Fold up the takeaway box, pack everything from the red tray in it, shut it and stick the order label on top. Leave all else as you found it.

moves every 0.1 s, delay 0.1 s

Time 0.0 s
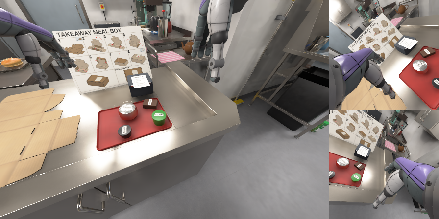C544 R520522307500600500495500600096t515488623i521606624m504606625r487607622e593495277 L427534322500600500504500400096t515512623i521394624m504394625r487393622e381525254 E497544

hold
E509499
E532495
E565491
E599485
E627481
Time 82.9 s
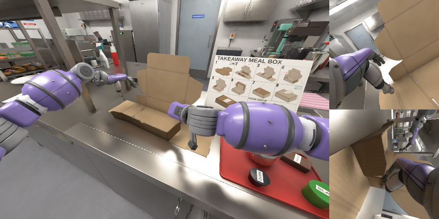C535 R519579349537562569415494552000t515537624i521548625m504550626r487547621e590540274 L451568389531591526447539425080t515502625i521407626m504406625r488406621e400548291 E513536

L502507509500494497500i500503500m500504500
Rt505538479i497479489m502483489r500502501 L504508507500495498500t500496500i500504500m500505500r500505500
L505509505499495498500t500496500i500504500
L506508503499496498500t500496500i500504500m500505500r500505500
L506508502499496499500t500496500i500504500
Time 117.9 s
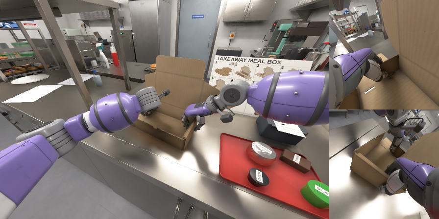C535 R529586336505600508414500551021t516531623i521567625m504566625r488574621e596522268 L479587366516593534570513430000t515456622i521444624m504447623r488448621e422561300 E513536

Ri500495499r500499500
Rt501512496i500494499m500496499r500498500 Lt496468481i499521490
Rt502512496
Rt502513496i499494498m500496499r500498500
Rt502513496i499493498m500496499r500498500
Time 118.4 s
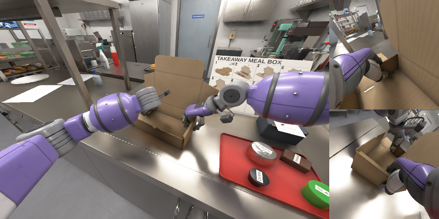C535 R529586336505600508414500551013t516535622i521564624m504564624r488572621e596522268 L478587366516593534570514430000t515456622i520443624m504448623r488448621e422561300 E513536

Rt502513496i499493498
Rt502514495i500492498m500496499r500498500 Li500522489
R499502501t502516495i500491498m500495499r500498500
R499505501t502517493i500490497m500494498r500498500 Lt497473485i500520491m502515491
Rt502519493i500490497r500498500 L501501499t497488495i500508497m501507497
Rt502520492i499489496m500494498r500497500 L501501497t500501500i500499500m501500500
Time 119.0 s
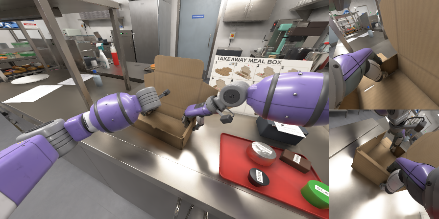C535 R529586336505600508414500551010t516537622i521562624m504562624r488568621e597522268 L479587366516593534570514430000t515456622i520443624m503448623r488448621e422561300 E513536

Rt503521492i499488496m500493498 L502500496i500499500m500499500r500499500
Rt503521491i499487496r500497500 L502499495i500501500
R499505500t503522490i500486495m501492497r500497499 L502499495i500501500r500499500
Rt504523490i500485495m501491497r500497499 L501499495t498501500i500500499m500498500r500497500
Rt504524489m501490496r500497500 L501499496t498511500i500494499m500491500r500491500
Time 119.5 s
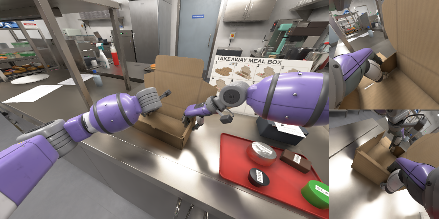C535 R529586336504600508414500551007t515539622i521561624m504562625r488564620e597522268 L479586363516593534570513430000t517458623i520439625m503446623r488447621e422561300 E513536

L502498496t498509501i501497499m500496501r500493500
Rt504525488i499485494r500498500 L506497495500499499500t499511501i501492500m500492501r500490500
Rt504526487i499483493m500489496r500497499 L511497494500498499500t500509501i501490500m501492501r500491500
L518497494500495497500i501490500m501492501
Rt505527486i499482493r500497499 L523498496500493496500i501494500
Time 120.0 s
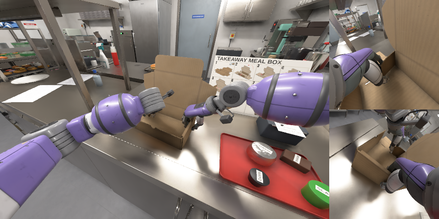C535 R529586336504600508414500551005t516541621i522560624m504560624r488561621e597522268 L483585360516593534571513431027t515472624i521427625m504435624r488433621e424562300 E513536

Rt505528485m501489495 L527499499501492496500
Rt505529484i498481492m501489495r500497500 L529500502502492496500e531501509
L528501507502493496500i500502500
Rt505531483i498480492m501488495r500497499 L524501511502495496500i500504501
Rt505532482i499480491r501495499 L506500505501502499500i500505501
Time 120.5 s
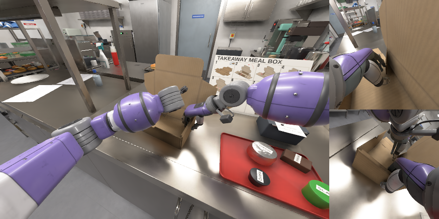C535 R529586336504600508414500551003t516541621i520559624m504560624r487560621e597522268 L496584361519591538581508441032t515475624i521423625m504432625r488431621e438563304 E513536

Rt506533481i500478490m501487494 L482498493500509504500
L468496490499514507500i500503500
L467494494499515508500i500503500
L470491501498516509500i500501499
Ri503477490m500487494r500495498 L473488504497517509500t500503500i500497499m500496500r500496500e465484492
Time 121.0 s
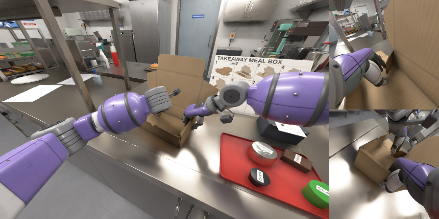C535 R529586336504600508414499551003t516542622i517559624m505559624r488559621e597522268 L486582359517592535568514428030t515475624i521428626m504432625r488431621e428562302 E513536

L477485507498517508500t500506500i500493500m500494500r500494500e469480493
L480483507498517508500
L483481503499517508500i500498500
L486480496500517508500i500501500
L488481491501517507500i500503500
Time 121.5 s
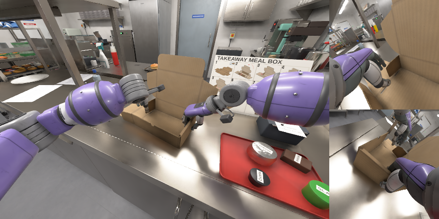C535 R529586336504600508414499551003t517541622i521559625m504559624r488558621e597522268 L475574361512595527540520411041t515480624i521422625m504426625r488425621e413553298 E513536

L489482490501516507500i500503500
L492487493500511505500
hold
Rt503533481i498478490 L500499500500501501500
L500500501
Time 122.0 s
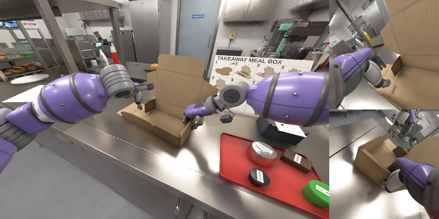C535 R529586336504600508414499551003t517541622i522559625m504559624r488558621e597522268 L471568358509596526520524405040t515481624i521425625m504426625r488425621e404548294 E513536

L500500501500500500500
hold
L500500500t500502500i500498500m500497500r500497500
R500503498 L500500495500505501500t500503500
R500501498499499500500 L499499488501511502500
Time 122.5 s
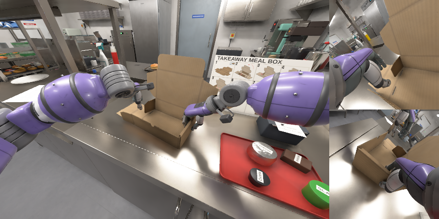C535 R529586336504600508414499551003t519541622i528559625m504558624r488557620e597522268 L471567358509596526520524405042t515482624i521424625m504424625r488424621e404548294 E513536

R505500499499496500500 L497498484502515502500t500504500i500496500m500496500r500496500
R511501501500493500500t501534480m501489495r501495498 L497497483502516502500t500502500i500498500m500498500r500498500
R516501503500491500500 L498497484502515502500t500505500i500495500m500495500r500495500
R517501503500490500500 L498497484502515502500t501502500i500499500m500499500r500499500
R516501503499490500500i492478489e502507499 L498498483502516502500t501506500i500494500m500495500r500495500
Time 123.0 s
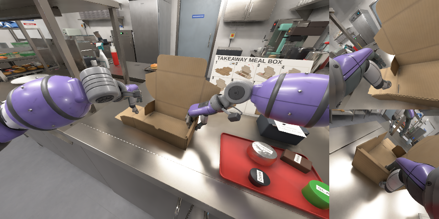C535 R534586337503600509409499542003t519540622i528558625m505558624r488557620e598525267 L470566350512596527494528404052t514487624i521420625m504419625r488419621e396547286 E513536

R516501503499490500500 L498497483502516502500t500501500i500499500m500499500r500499500
R515501503500491500500 L498497484501515502500t500506500i500494500m500494500r500494500
R515501504500491500500 L498497484501515503500t500501500i500499500m500499500r500499500
R510503503500494500500 L498498484502516503500t500506500i500494500m500494500r500494500
R505505501 L497498484502516502500t500501500i500499500m500499500r500499500
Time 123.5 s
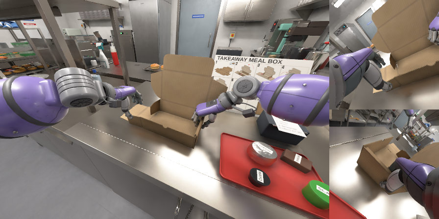C535 R541586338502600509404499526002t518542622i519560625m505558624r488555620e599529266 L469565341515595526467530411062t515491624i521415625m504415625r488414621e387543277 E513536

R501506500t502532482 L497497483502516502500t500506500i500494500m500494500r500494500
L498497484501515502500t500506500i500494500m500494500r500494500
L499499490501510501500
L500500497500504500500
hold
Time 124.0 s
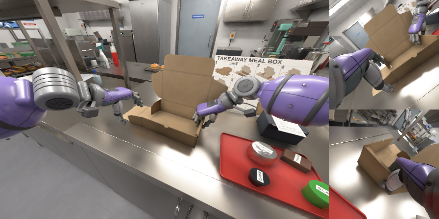C535 R541586339501600509403499525002t518542622i519560625m505557624r488555619e599530267 L468563334518595526446532422077t515499624i521407625m504407625r488406622e381538268 E513536

hold
L498504510501506499500t500498500i500502500m500502500r500502500
L496507519502511498500t500494500r500506500
Rt501531482 L493510525503513498500t501479500i499510501m500506500r500505500
L495510524503512497500t500495500i500504500m500504500
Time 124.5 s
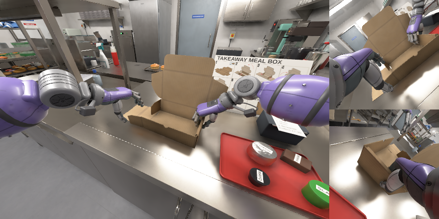C535 R541586339501600509403499525002t518542622i519560625m505557624r488555619e599530267 L468565339522594525439533428072t515495624i521409625m504408625r488410621e381539268 E513536

L497517518503514497500t499500500i500503500m500505500r500504500
L501524512503516497500t500503500i500502499m500505500r500505500e502505503
L503525509503517497500i500504500m500505500r500505500
L503520509504516497500t500496500i500504500m500505500r500505500
L504513511505517497500t500499500i500501500m500501500r500504500
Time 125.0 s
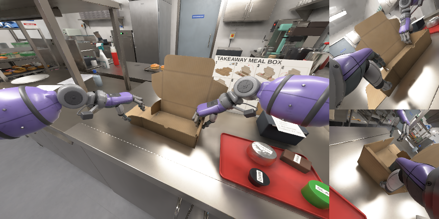C535 R541586339501600509403499525002t517542622i519560625m505558624r488555619e599530267 L468575346533592523424540448058t515489624i521416625m504417625r488416621e382542270 E513536

L504504513506517496500t500489499i500506500m500503500r500505500
L505499514506518496500t500499500i500502500r500502500
Rt500531482i501475488 L506498514506518496500t500502500i500505500m500505500r500505500
L511499512506518498500i500505500m500505500
R501506500499500499500 L515501509506518502500i500505500m500505500r500505500e523509526
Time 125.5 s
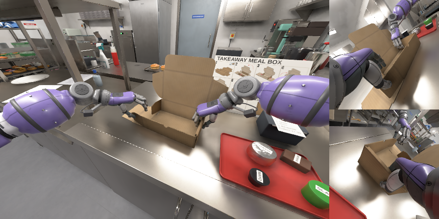C535 R541586339501600509403499525002t517542622i519560625m505557624r489554619e599530267 L471576353546587519416550478050t516487624i521422626m504422625r488423622e389551277 E513536

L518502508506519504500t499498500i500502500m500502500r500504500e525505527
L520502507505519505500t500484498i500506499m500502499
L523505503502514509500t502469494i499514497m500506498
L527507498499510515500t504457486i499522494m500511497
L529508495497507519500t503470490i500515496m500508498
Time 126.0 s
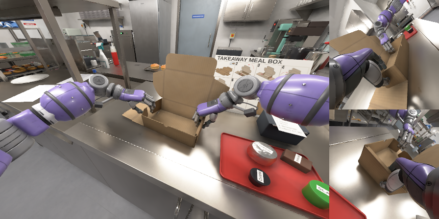C535 R542586338502600509403500525002t517542622i520560625m505557624r489554619e599530267 L480577355542590512409541507021t516469622i520435624m504429624r488428621e402553290 E513536

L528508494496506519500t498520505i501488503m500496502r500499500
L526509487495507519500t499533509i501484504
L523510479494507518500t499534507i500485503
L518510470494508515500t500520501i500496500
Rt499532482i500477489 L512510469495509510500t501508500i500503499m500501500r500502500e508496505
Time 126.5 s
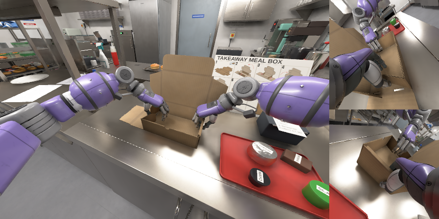C535 R542587338502600508403500525002t517541622i520559624m505557624r488555620e599530267 L492582347511599500402511518046t514487625i521426626m504428625r488427622e415548300 E513536

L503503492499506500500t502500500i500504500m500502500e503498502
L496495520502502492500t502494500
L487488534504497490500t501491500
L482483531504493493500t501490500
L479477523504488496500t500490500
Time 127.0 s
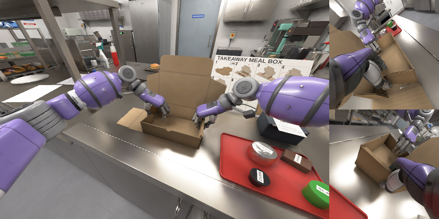C536 R542588338502600508403500525003t516540622i521559624m505557624r488556620e599530267 L491581350515599501404514522042t515487625i521429626m504429625r488429621e418548302 E513536

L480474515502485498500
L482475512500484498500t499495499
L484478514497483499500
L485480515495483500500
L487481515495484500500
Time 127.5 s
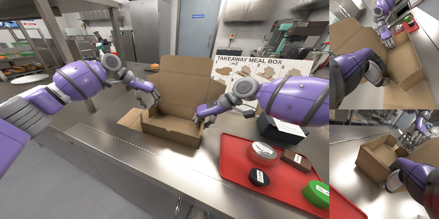C535 R542587338502600509403500525003t516540622i521559624m505557624r488556620e599530267 L483570358518598505402518499033t515477624i521429626m504429625r488429621e411543299 E513536

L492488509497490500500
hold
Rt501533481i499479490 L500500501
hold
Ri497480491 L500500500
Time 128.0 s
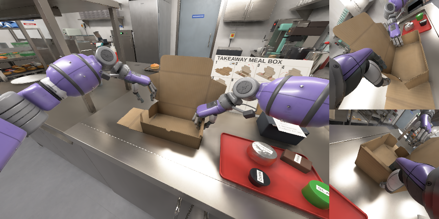C535 R542588338502600509403500525003t517540623i525558624m505557624r488556620e599530267 L479565362517599503403517483032t515477624i521429626m504429625r488429621e410541299 E513536

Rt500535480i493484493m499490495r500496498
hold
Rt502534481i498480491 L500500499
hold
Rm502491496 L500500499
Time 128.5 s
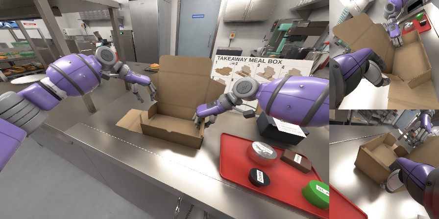C535 R542588338502600508403500525003t515540623i523559624m503558624r488557620e599530267 L479565362517599503403517483032t515477624i521429626m504429625r488429621e410541299 E513536

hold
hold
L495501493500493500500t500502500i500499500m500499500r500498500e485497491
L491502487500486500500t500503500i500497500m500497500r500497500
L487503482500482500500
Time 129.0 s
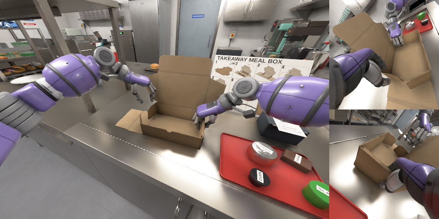C536 R541587338502600508403500526003t516540623i524558624m504558624r488557620e599530267 L478565360516599504404517477034t515478624i521429626m504429625r488428622e408540298 E513536

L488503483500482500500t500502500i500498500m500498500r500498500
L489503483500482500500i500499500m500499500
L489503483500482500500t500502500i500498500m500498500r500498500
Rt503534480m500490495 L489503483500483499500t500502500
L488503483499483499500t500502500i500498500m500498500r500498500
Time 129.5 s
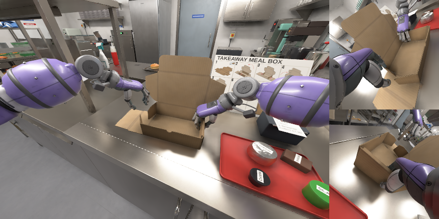C535 R542587338502600508403500526003t516540623i524558625m504558624r488557620e599530267 L472566352514599510417517448040t515481624i521425626m504425625r488425622e394539286 E513536

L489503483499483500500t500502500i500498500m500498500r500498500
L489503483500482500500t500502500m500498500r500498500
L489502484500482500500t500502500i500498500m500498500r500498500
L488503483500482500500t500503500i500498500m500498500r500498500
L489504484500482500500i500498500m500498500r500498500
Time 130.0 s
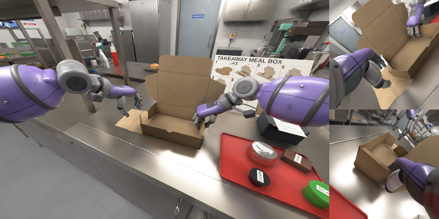C535 R542587338502600508403500525003t516540623i524558624m504558624r488557620e599530267 L466568343511598514437517424046t514484624i521423626m504422625r488422622e386537276 E513536

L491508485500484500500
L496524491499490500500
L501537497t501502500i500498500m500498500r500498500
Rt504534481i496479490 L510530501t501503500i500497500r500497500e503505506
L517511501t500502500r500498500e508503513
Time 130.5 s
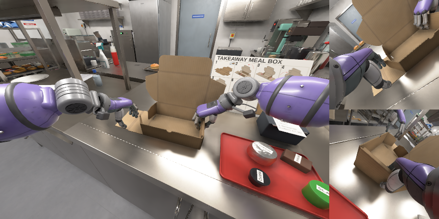C535 R542587338502600508403500525003t516540623i524558624m504558624r488557620e599530267 L463579338508599515452517414051t515486624i521420626m504420625r488419621e383538271 E513536

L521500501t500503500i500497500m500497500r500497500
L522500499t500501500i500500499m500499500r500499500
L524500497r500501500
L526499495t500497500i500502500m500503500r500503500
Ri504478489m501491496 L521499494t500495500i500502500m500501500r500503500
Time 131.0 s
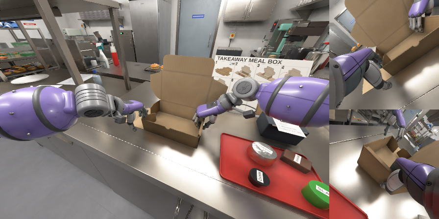C535 R542588338502600508403500525003t515540623i516558624m503557624r488555619e599530267 L474580338508599515452517414055t515489624i521419625m504418625r488418621e388541279 E513536

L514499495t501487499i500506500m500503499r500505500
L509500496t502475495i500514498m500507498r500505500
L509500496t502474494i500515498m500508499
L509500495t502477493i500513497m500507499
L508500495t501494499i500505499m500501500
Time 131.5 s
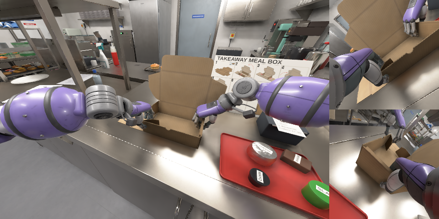C535 R542588338502600508403500525003t516540623i518559624m504557624r488556619e599530267 L481580336508599515452517414019t516464620i521433624m504426624r488424622e393543284 E513536

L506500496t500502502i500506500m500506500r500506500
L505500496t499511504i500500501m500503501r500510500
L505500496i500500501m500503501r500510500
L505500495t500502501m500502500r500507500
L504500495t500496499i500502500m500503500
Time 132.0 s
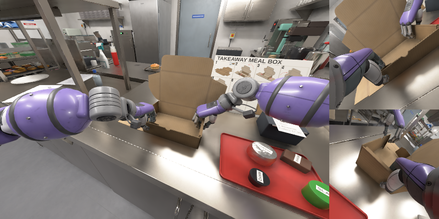C535 R542588338502600508403500525003t516540623i518558624m504557624r488555619e599530267 L484580333508599515452517414019t516468623i521436624m504431625r488434622e395544286 E513536

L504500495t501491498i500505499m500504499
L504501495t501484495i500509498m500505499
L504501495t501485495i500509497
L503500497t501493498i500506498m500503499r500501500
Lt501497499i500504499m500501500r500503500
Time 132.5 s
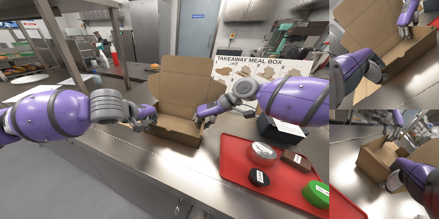C535 R542588338502600508403500525003t516540623i518558624m504557624r488556619e599530267 L486580331508599515452517414007t516460621i521439624m504437623r488437622e396544287 E513536

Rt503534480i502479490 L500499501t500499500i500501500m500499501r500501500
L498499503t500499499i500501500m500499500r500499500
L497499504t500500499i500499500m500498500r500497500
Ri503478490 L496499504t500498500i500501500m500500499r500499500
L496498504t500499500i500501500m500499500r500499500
